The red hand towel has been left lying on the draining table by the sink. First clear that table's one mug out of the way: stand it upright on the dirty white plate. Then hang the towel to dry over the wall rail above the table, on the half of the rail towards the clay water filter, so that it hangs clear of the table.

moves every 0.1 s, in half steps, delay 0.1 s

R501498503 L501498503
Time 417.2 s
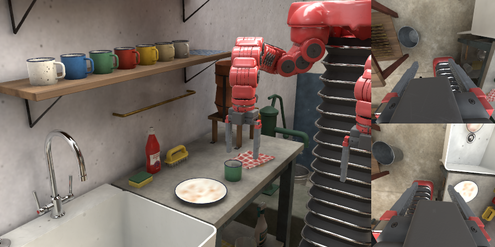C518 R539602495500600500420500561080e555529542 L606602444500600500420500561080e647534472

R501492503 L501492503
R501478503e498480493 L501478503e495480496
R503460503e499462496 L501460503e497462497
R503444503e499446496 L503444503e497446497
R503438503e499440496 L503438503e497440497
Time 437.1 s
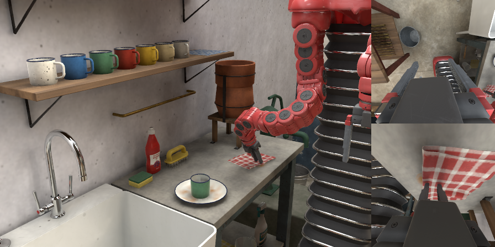C518 R586677646539586532437500578020e587607585 L606589444500600500420500561080e647521471

R501502503499502502492
hold
R503504503497500501493
hold
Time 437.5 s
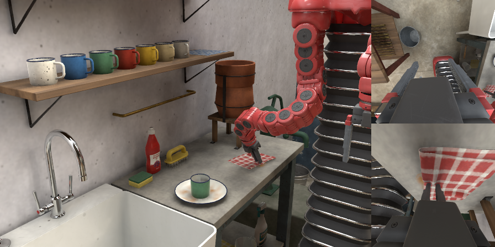C518 R586677646539586531438500578013e586607585 L606589444500600500420500561080e647521471

R502504501500500500495
R502502501
R500502500500500500500
hold
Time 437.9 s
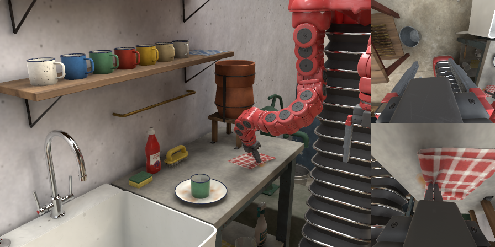C518 R586677646539586531438500578002e587607585 L606589444500600500420500561080e647521471

hold
R501504503
hold
R500502500
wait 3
R486486506506500506500
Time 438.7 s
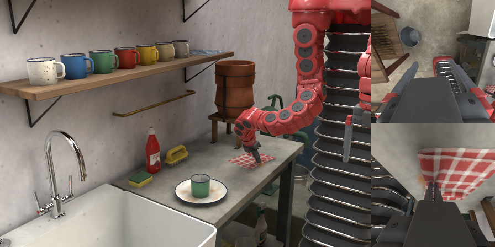C518 R586677646539586531438500578002e586607585 L606588444500600500420500561080e647521471

R469468513513500511500
R445440523524498518500
R426418529530498524500
R414402534537496528500e495462463
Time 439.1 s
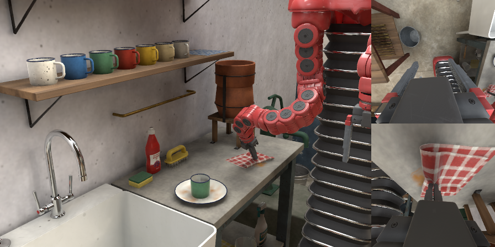C518 R580671648533586539438489578002e586605583 L606589444500600500420500561080e647521471

R407392536540496532500
R405386535542496532500
R403382535542494534500
R404382533542494534500e501484475
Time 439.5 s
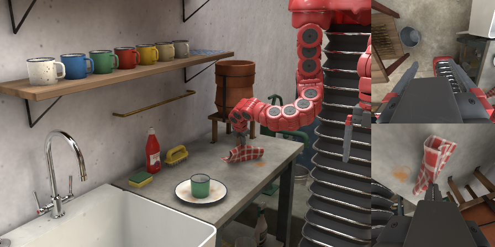C518 R565654654518580558441462571002e586599578 L606589444500600500420500561080e647521471

R406380533543492537500e502490480
R406378531544492539500e501496484
R406374531544490539500e501502490
R409372528544490539500e499508496
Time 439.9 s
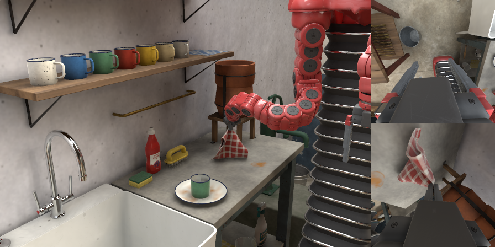C518 R549634659500565576449435556002e585597575 L606589444500600500420500561080e647521471

R409370528544490539500e497514503
R412370527544488539500e493518510
R413370525544488539500e488522517
R415368524544488541500e484522524
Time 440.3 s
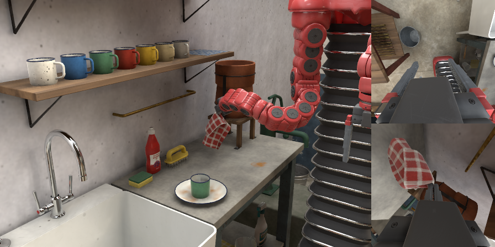C518 R534613663484544589463414535002e584598575 L606589444500600500420500561080e647521471

R414364521544486541500e479524533
R418364522544486541500e475522540
R420364521544486541500e469522547
R421368519542484538500e464520554
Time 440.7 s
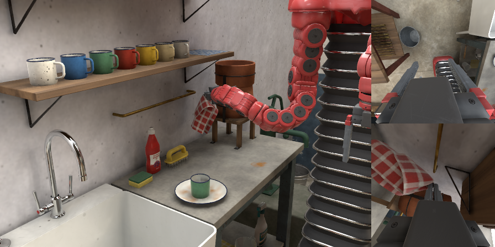C518 R520591667471516594483402511002e580601580 L606589444500600500420500561080e647521471

R428374517541484536500e463518558
R440394513535486530500
R457418510526490523500
R475452507515494513500
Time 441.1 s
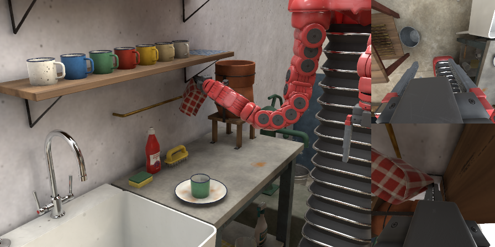C518 R508571669464489592502401489002e574603588 L606588444500600500420500561080e647521471

hold
R499490502503498503500
hold
hold
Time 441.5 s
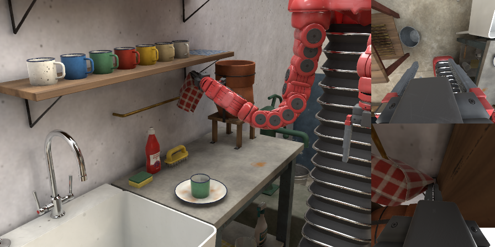C518 R506567670462483591507401484002e572604592 L606588444500600500420500561080e647521471

R501498503
hold
hold
hold
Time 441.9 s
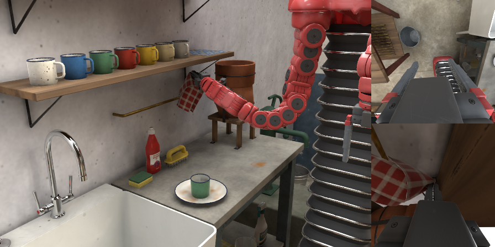C518 R506567670462482591507402484002e572604592 L606588444500600500420500561080e647521471

hold
hold
hold
hold
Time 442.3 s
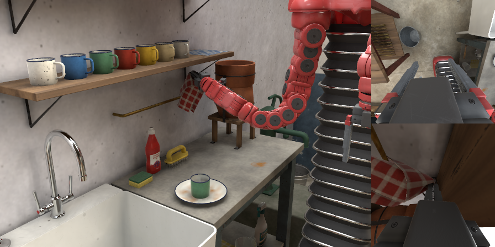C518 R506567670462482591507402484002e572604592 L606589444500600500420500561080e647521471

hold
hold
hold
hold
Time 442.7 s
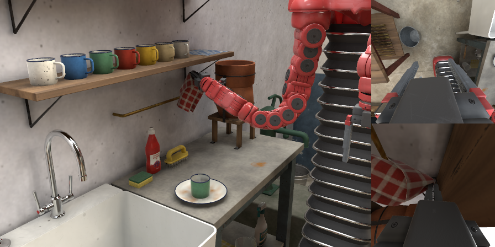C518 R506567670462482591507402484002e572604592 L606589444500600500420500561080e647521471

hold
hold
hold
hold
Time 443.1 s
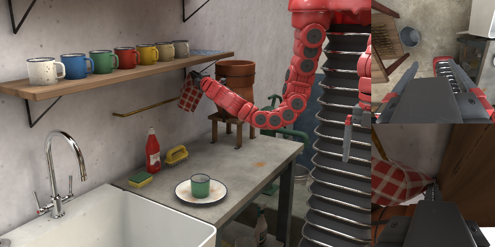C518 R506567670462482591507402484002e572604592 L606588444500600500420500561080e647521471

hold
hold
hold
hold
R485498514
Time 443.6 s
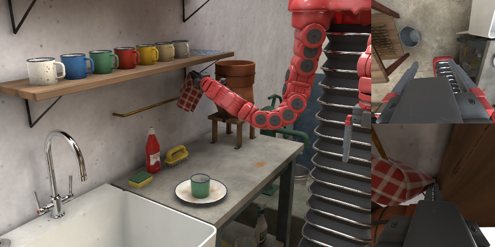C518 R506567670462482591507402484002e572604592 L606589444500600500420500561080e647521471

R468500528
R447498542
R436498551
R430498558500498500500
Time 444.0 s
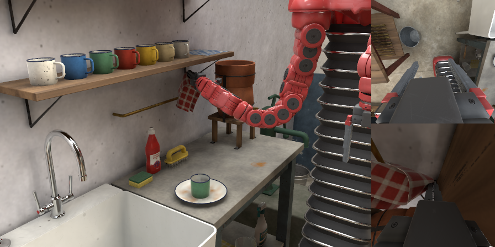C518 R500567674463482591507402483002e568604596 L606589444500600500420500561080e647521471

R427498559
R430500558498498499500
R435506555493498496500
R454526540482498492500
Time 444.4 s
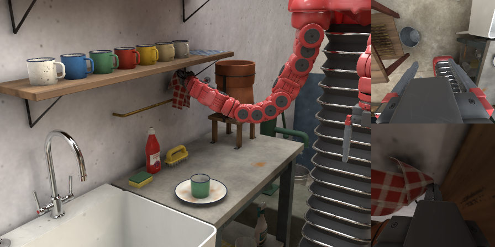C518 R487568684463482591507402483002e557600606 L606588444500600500420500561080e647521471

R476546524470498489500e472466489
R497562503461498484500
R511566491459498483500
R522566484459498483500
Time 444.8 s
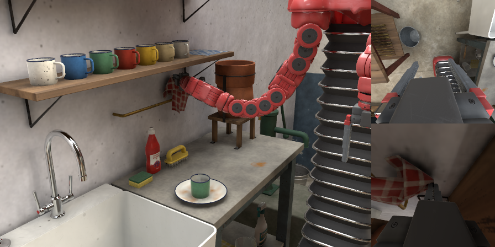C518 R483576687461500592500400500002e552595607 L606588444500600500420500561080e647521471

R529562482461500484500
R531556480463500484500
R529550482469502486500
R519534485478500491500
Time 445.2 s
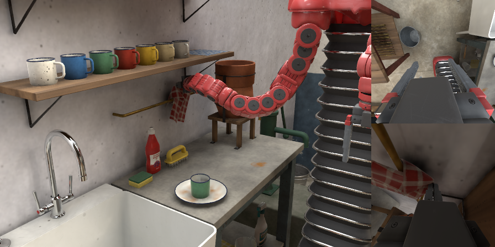C518 R487586684462523589491403521002e552591600 L606589444500600500420500561080e647521471

hold
hold
hold
hold
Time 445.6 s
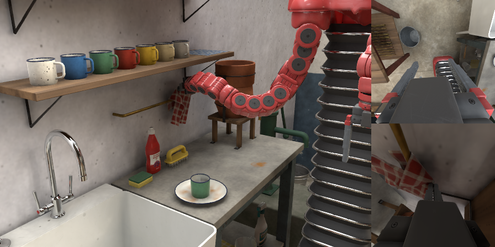C518 R488590683463531587488405528002e553588598 L606589444500600500420500561080e647521471

R504498501
hold
R506496502500502500500
R506496502
